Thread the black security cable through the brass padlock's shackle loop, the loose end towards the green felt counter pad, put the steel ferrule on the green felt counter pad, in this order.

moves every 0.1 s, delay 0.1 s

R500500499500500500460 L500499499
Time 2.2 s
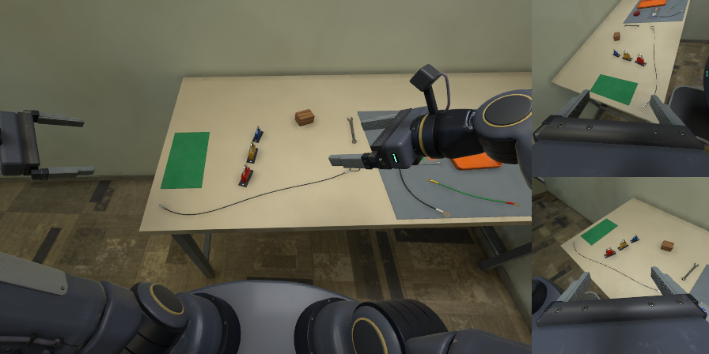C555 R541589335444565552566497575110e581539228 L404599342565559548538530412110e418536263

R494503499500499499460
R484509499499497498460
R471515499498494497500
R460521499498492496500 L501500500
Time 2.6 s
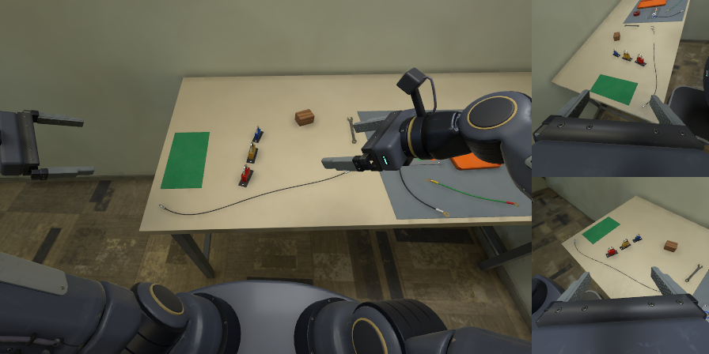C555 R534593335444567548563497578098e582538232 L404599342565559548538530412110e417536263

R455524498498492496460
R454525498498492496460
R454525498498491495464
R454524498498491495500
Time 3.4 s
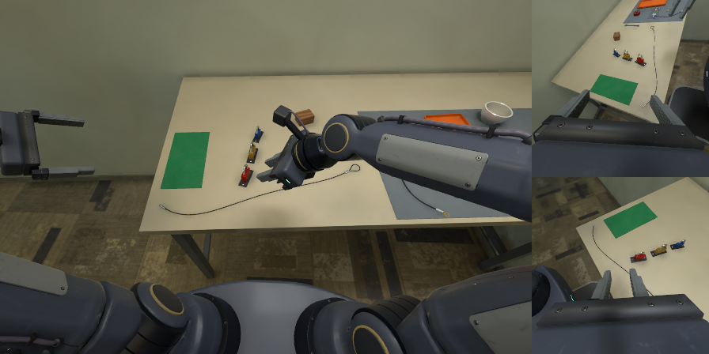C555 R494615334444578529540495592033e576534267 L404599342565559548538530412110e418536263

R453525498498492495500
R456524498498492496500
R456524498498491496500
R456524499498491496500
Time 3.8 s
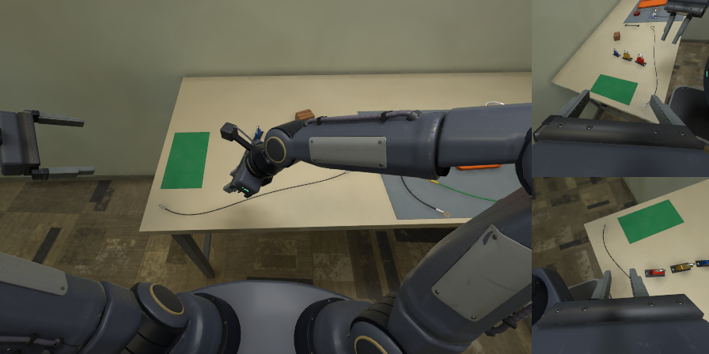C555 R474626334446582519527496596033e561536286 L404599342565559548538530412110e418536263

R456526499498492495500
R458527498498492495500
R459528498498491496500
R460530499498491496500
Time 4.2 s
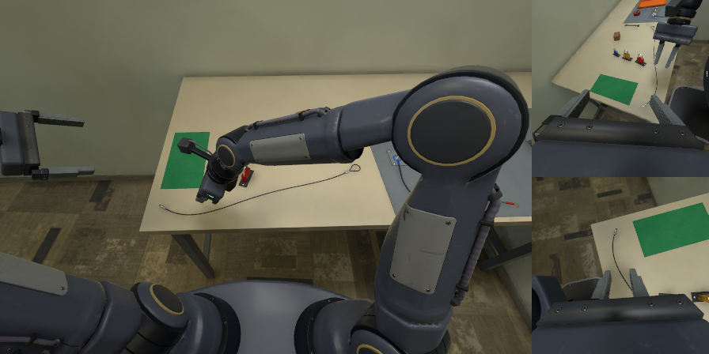C555 R455638333451587509514498599033e541543298 L404599342565559548538530412110e418536263

R460532498499492496500
R463532498499492496500
R468529499499494497500
R475523500
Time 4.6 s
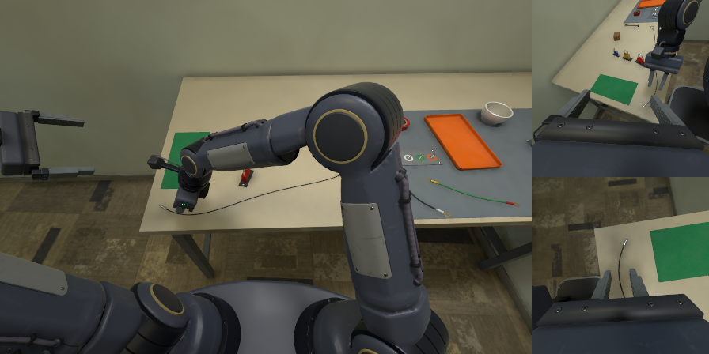C555 R439652333456590501502500600033e523554306 L404599342565559548538530412110e418536262

R484513499
R494505499
hold
hold
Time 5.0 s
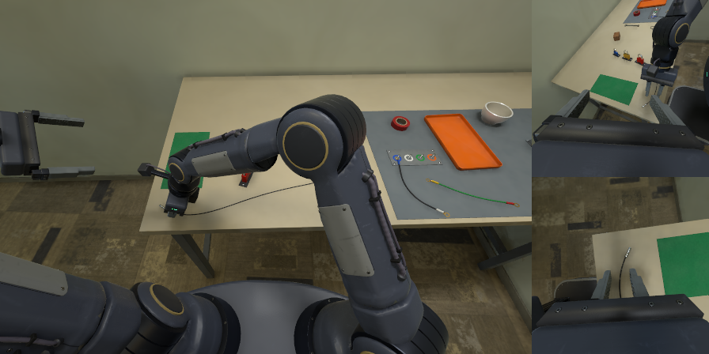C555 R435656333456590501502500600033e519557307 L404599342565559548538530412110e418536262

hold
hold
R501498499
hold
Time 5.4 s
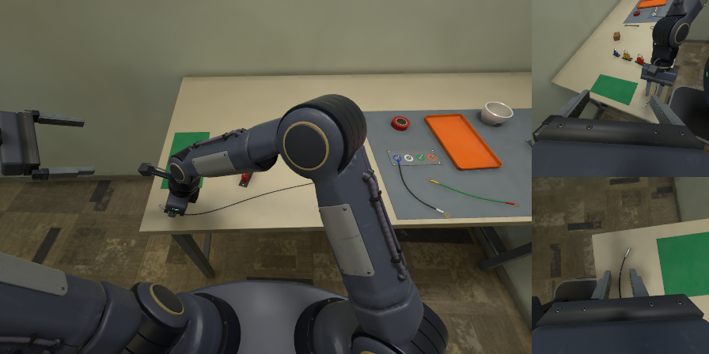C555 R435656333456590501502500600033e519557307 L404599342565559548538530412110e418536262

R501498499
hold
hold
R501499499500500500487
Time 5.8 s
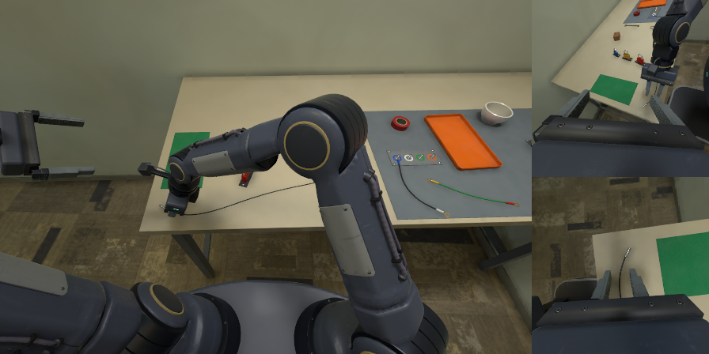C555 R435655333456590501502500600033e519557307 L404599342565559548538530412110e418536262

R499501499500504500500
R496504500500508500500
R494507500500512500500
R494509501500515500500
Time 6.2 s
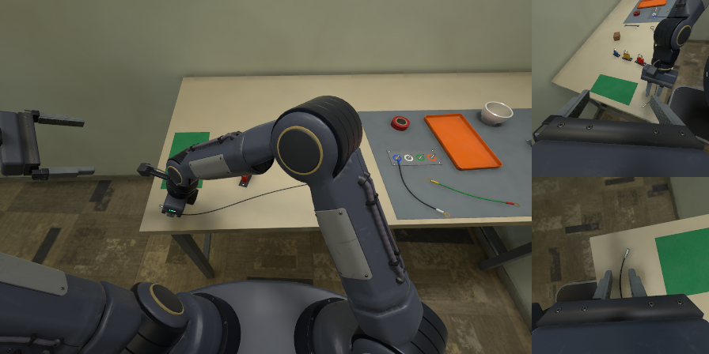C555 R433657333456590506513500599020e515557304 L404599342565559548538530412110e418536262

R497509500500513500500
R500508499500510500500
R501507500e489501492
R501507499500502500500
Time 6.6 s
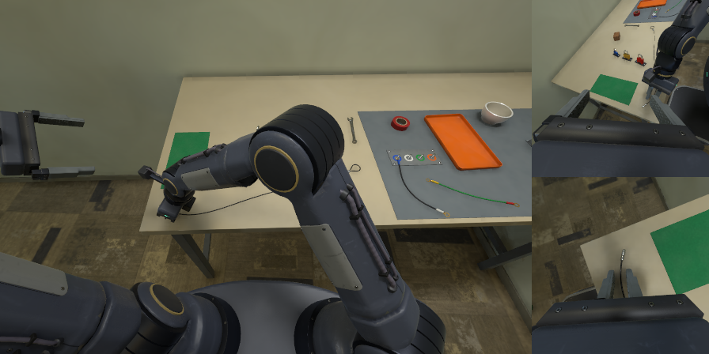C555 R432661334458590512527500596020e509557300 L404599342565559548538530412110e418536262

R501504499
hold
hold
R501502499500500500480
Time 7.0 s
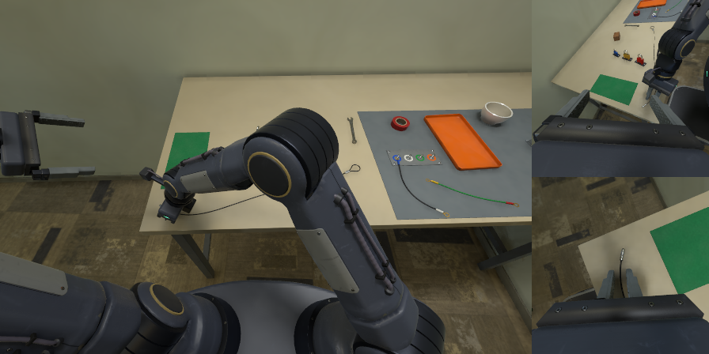C555 R432662334458590512528500596020e508557299 L404600342565559548538530412110e418536263

hold
hold
hold
hold
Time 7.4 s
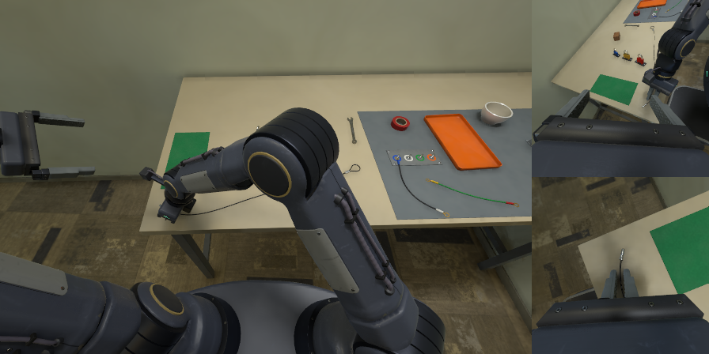C555 R432662334458590512528500596002e509557299 L404600342565559548538530412110e418536263

hold
hold
hold
R503495499e500498496
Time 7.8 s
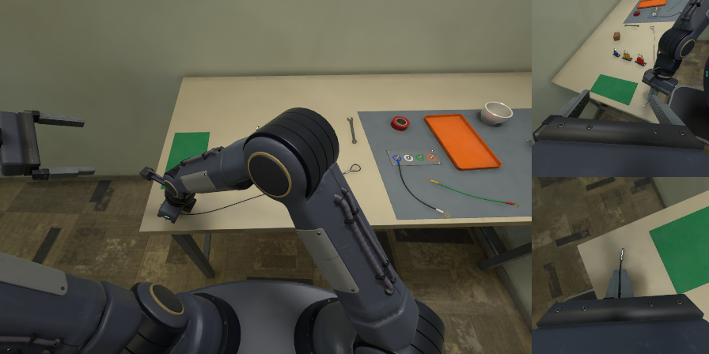C555 R432662334458590513528500596002e508557299 L404600342565559548538530412110e418536263

R506486501500501500500e504492492
R512473506501504501500e510484487
R518466510501507502500e513478482 L503499500500500501460
R527465516501510503500 L510504505500502502460
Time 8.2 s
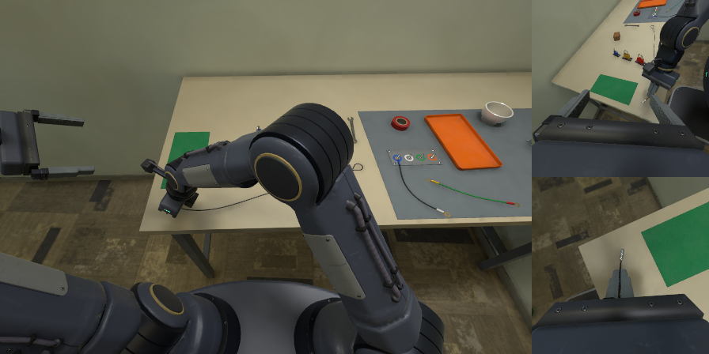C555 R437652337457589515534500594002e512550293 L404599342565559548537530412110e418536262

R536467522502513503500 L519509512501504503460
R542473525502514503500e524481487 L529515519501505505500
R544476526502514503500e523484489 L536519523501506506460
R545479527502514504500e525487492 L539521525500507507460
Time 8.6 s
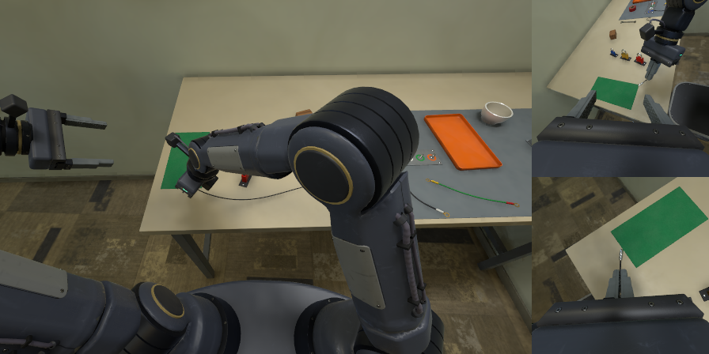C555 R453640347457586526552500586002e523542288 L415606350565563544529533410072e417537265

R545481528502512503500 L539520526500507507460
R545482527501507502500 L539520526501507507467
R544483526501500501500 L538520526501507507500
R546485526501494501500 L539521526501507507500
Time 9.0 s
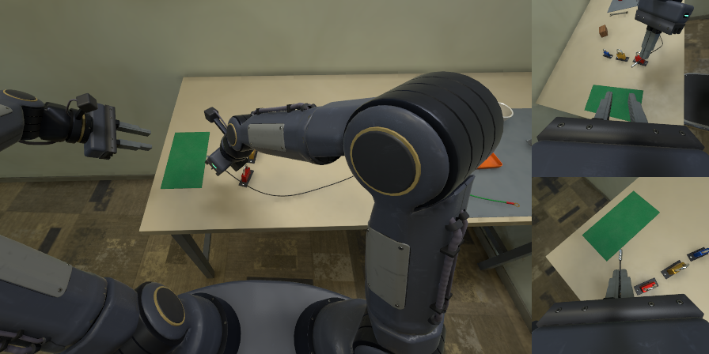C555 R472632359457584532560500580002e537538289 L432615362562569537515536408024e414539273

R545489526500489501500 L539520526501507507500
R545496526500485500500 L539520526501507507500
R545503526500482500500 L539520527501507507500
R543513524500481500500 L539521527501507507500
